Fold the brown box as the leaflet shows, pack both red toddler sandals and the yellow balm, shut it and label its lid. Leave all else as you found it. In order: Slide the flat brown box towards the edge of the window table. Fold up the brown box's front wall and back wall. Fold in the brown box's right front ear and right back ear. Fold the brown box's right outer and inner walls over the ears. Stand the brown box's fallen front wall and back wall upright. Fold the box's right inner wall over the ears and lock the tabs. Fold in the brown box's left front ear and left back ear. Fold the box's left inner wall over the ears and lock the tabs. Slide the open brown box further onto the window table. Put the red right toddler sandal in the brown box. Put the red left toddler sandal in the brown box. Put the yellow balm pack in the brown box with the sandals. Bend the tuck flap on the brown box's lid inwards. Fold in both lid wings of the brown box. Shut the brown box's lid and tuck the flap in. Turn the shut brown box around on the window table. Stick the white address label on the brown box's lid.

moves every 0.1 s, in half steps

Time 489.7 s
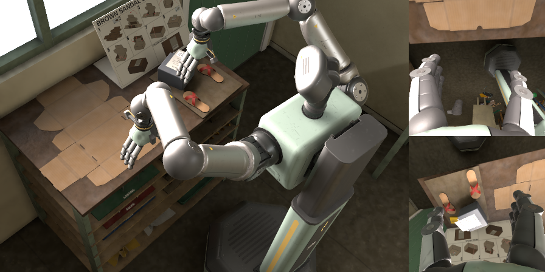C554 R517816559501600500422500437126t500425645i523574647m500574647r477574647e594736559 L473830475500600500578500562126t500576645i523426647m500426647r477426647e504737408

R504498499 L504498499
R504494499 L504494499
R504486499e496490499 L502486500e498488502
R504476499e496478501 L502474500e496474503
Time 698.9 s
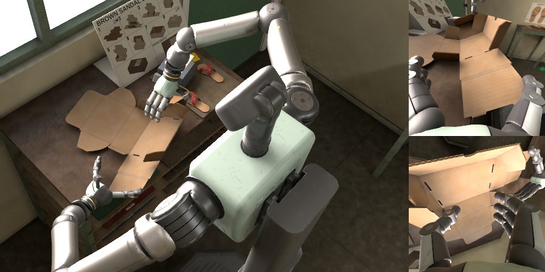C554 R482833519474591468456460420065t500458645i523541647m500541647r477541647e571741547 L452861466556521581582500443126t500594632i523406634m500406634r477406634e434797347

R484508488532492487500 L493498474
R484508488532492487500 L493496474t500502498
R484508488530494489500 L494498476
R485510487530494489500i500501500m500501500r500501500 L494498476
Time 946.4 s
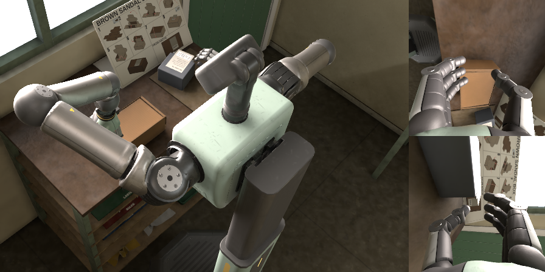C554 R522852605412514545488401507026t500478645i523521647m500521647r477521647e622780550 L437832489487598512428483567049t500537645i523471647m500471647r477476647e415718428

R470500512t500505500i500495500m500495500r500495500 Lt500495500i500506500m500506500r500506500
R460500519501502501500i500495500m500495500r500495500 Lt500495500i500506500m500506500r500506500
R458500520t500501500i500499500m500499500r500499500 Lt500494500i500506500m500506500r500506500
R470498512t500504498i500498499m500498499r500497499 Lt500494500i500506500m500506500r500506500
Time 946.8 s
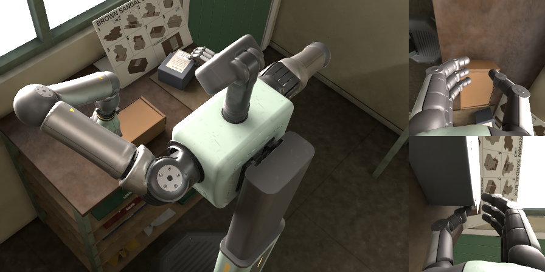C554 R514852609412513546489401506018t500482645i523516647m500517647r477516647e619784551 L437832489487598512428483567035t500531645i523478647m500478647r477484647e415718428

Rt500502500i500499500m500498500r500499500 Lt500494500i500506500m500506500r500506500
Rt500502500i500498500m500499500r500498500 Lt500494500i500506500m500506500r500506500
Rt500498501i500501500m500501500r500501500 Lt500494500i500506500m500506500r500506500
R500498497t500501500i500497500m500498500r500497500 Lt500494500i500506500m500506500r500506500
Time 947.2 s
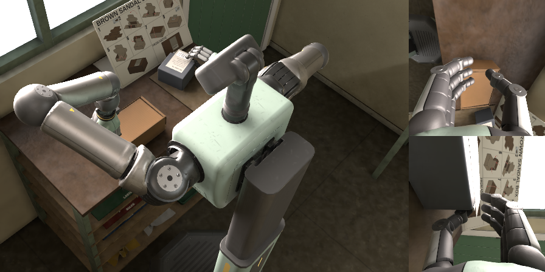C554 R513852610412513546488401506015t500484644i523515646m500516646r477515646e618785551 L437832489487598512428483567022t500525645i523485647m500485647r477490647e415718428

Rt500504500i500495500m500496500r500495500 Lt500494500i500506500m500506500r500506500
Ri500496500 Lt500494500i500506500m500506500
Ri500495500m500496500r500495500 Lt500494499i500506499m500506499
Rt500504500i500495500m500496500r500495500 Lt500494499i500506499m500506499
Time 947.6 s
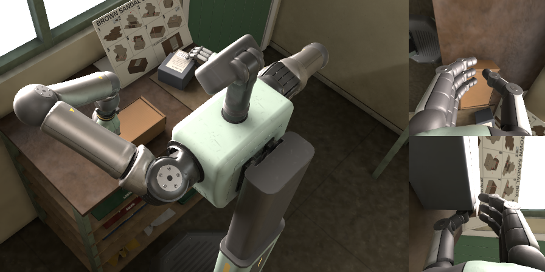C554 R512852610412513546488401506008t500487644i523511646m500512646r477510647e618785551 L437832489487598512428483567009t500519645i523492647m500492647r477496647e415718428

Rt500504500m500496500r500495500 Lt500494500
Ri500495500m500495500r500495500 Li500503500
Rt500504500i500498500m500495500 Lt500496500m500501500
Rt500504501i500500499m500495500 Lt500495500
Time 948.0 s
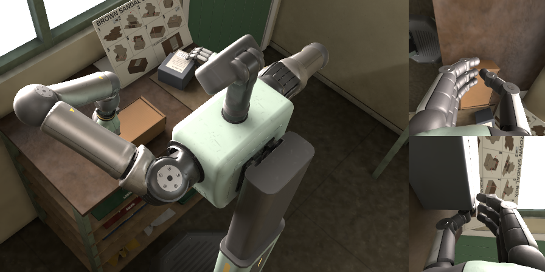C554 R512852610412513546488401506000t500490644i523508647m500508647r477505647e618785551 L437832489487598512428483567000t500513645i523496647m500496646r477496647e415718428

Rm500499500 Lt500495500
Rt500501499i500497499m500498499r500499499 Lt500495500
Rt500504497i500494499m500496498r500497499 Lt500495500
Rt500506495i500493498m500494497r500496498 Lt500496498i500502499m500503499r500502499
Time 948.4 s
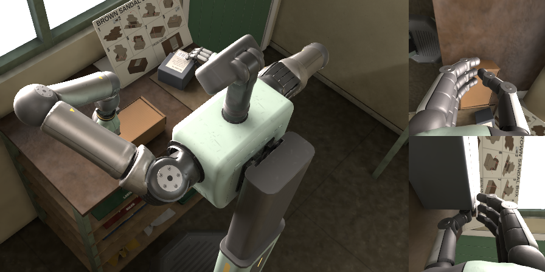C554 R512852610412513546489401506000t500491645i523508647m500508647r477504646e618785551 L437832489487598512428483567000t500510646i523496647m500494647r477496647e415718428

Rt500507496i500495498
Rt500507497r500497499 Lt500497498
Ri500496499
R502484496m500494498
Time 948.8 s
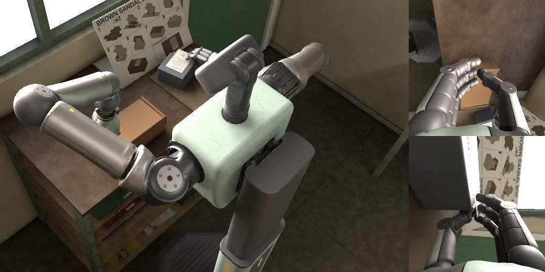C554 R512852610412513546489401506000t500492644i523507646m500508647r477500645e618785551 L437832489487598512428483567000t500509645i523498646m500494647r477498646e415718428

R504462496i500495499
R509442495500500497500
R511428495499500496500i500497499
R512424492499500496500m500493497
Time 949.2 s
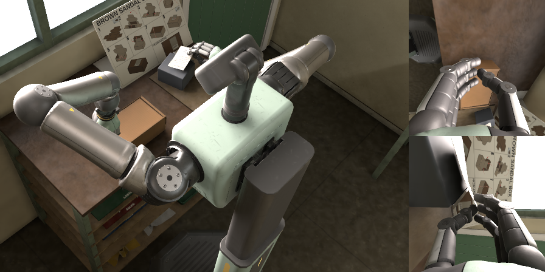C554 R514842609412515546487401507000t500493644i523503646m500508647r477499645e622775552 L437832489487598512428483567000t500509645i523498646m500494647r477498646e415718428

R509424492
R504448493499500499500
R502478496
hold
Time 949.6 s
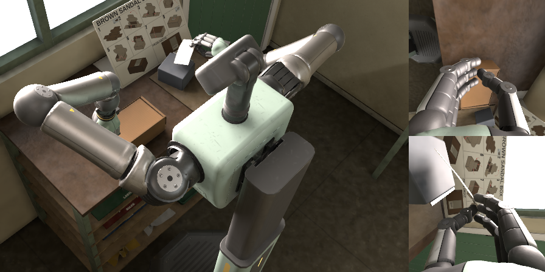C554 R515831608413517546485402508000t500493644i523503646m500508647r477500645e626764552 L437832489487598512428483567000t500509645i523498646m500494647r477498646e415718428

hold
Ri500498499
hold
R478496471501488499500
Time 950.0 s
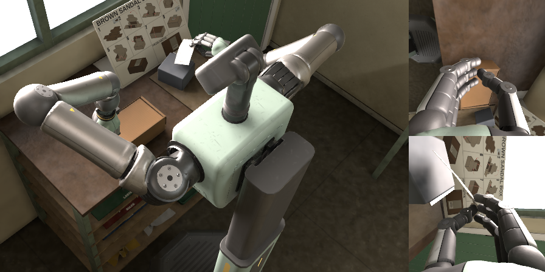C554 R515831608413517546485401508000t500493644i523503646m500508647r477500645e626764552 L437832489487598512428483567000t500509645i523498646m500494647r477498646e415718428

R449496435501472499500
R432496416500464500500
R429496410499462499500
R429496410500462497500
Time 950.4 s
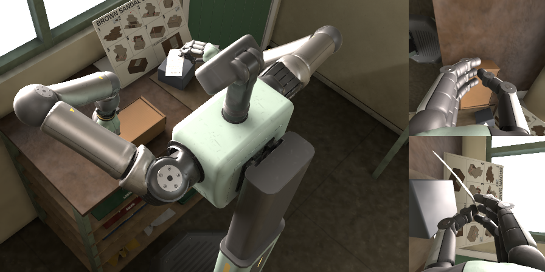C554 R502830592404518524483402504000t500493644i523503646m500508647r477499645e624767553 L437832489487598512428483567000t500509645i523498646m500494647r477498646e415718428

R427496412501460499500
R427494412501460499500
R429496413500462497500e463532516
R427496412499460499500
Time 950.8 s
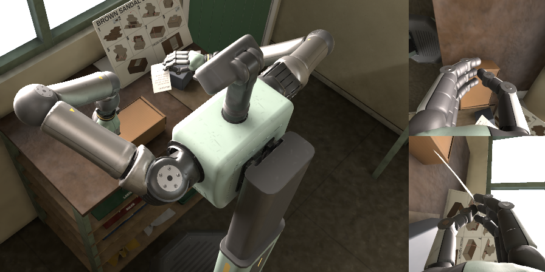C554 R486830572402519495481402498000t500493644i523503646m500508647r477499645e618774555 L437832489487598512428483567000t500509645i523498646m500494647r477498646e415718428

R427494412500460497500
R426496410500462497500
R426494410501462499500
R427496412500462497500
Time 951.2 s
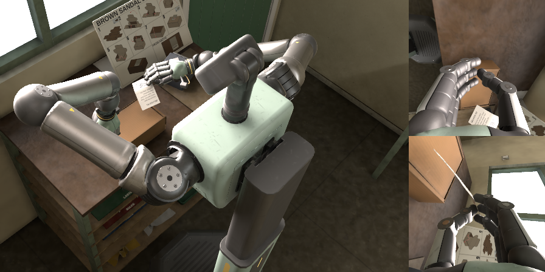C554 R470830552408519467482402493000t500493644i523503646m500508647r477499645e606783559 L437832489487598512428483567000t500509645i523498646m500494647r477498646e415718428

R426494413500460497500e406530523
R425496412500460497500e396526521
R426496413501462499500t500504499i500497499m500492497e388522515
R448496436501474499500
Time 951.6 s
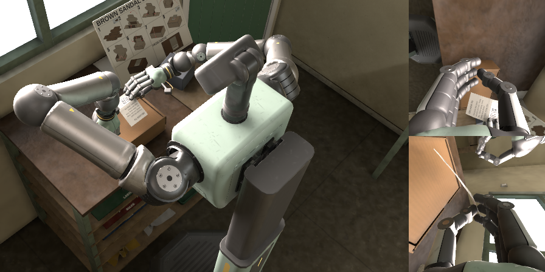C554 R454829533421520442484402488000t500493644i523503646m500508647r477499645e585789563 L437832489487598512428483567000t500509645i523498646m500494647r477498646e416717428

R480496473
R502498493500498500500
hold
hold
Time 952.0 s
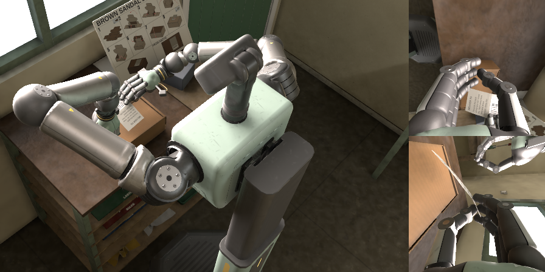C554 R451829529424520438485402487000t500493644i523502645m500507647r477499645e580790563 L437832489487598512428482567000t500509645i523498646m500494647r477498646e415717428

R499512499502500496500 L511502503
R497528497506500492500 L527508511
R499536496510500490500 L536512515500502500500
R502536496510500490500 L541512517
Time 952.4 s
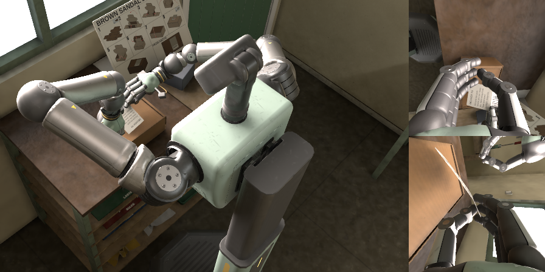C554 R451833529425525438481403484000t500493644i523502645m500507647r477499645e579790563 L441833491487598512428483567000t500509645i523498646m500494647r477498646e417719433

R500530494510500488500 L535510517500502500500
R497520494513500485500 L526512516
R495516491513500485500 L521516516
R492516491512500483500 L519516518
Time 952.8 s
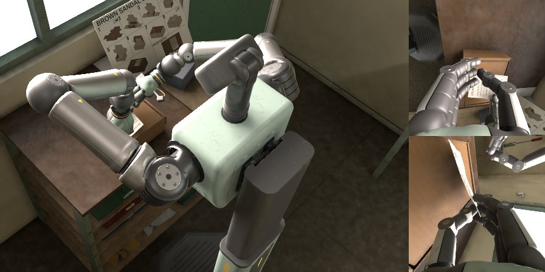C554 R450840528429539441470408475000t500493644i523502645m500507647r477499645e575789564 L448837496487599512429483568000t500509645i523498646m500494647r477498646e420721441

R497516497513500482500 L518514516
R506514503518500481500 L515514513
R510516505518502481500 L515512510
R510516505518502481500 L517512512
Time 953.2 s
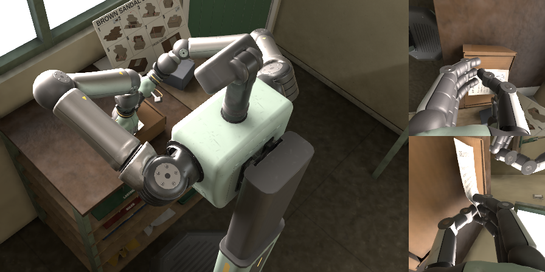C554 R451845529435555447458416465000t500493644i523502645m500507647r477499645e571785566 L452840499487599512429483568000t500509645i523498646m500494647r477498646e422724446

R507510502512500486500 L511510509
hold
Lm500503499
hold
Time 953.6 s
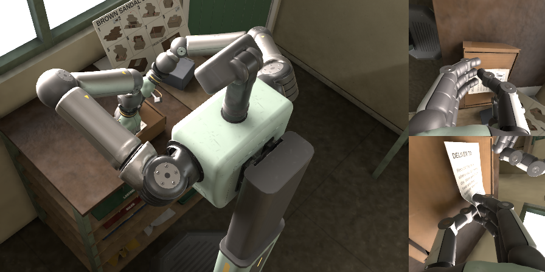C554 R452846530439561450453421461000t500493644i523502645m500507647r477499645e570784567 L453842501487598512429483568000t500509645i523498646m500494647r477498646e423725448

hold
hold
hold
R500500497
